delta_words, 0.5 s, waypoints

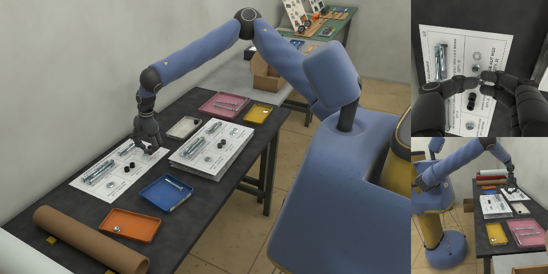R -277 834 1171, -13 99 5, 89 14 -43, 2, tips 0 -14 158, 15 11 160, -15 11 160. Base. Camera 881, -1 55 83, 100 2 0

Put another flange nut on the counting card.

R right 5 down 1 away 47 tipaway 0 close 2t500504498i500496498m500496497 B500500500
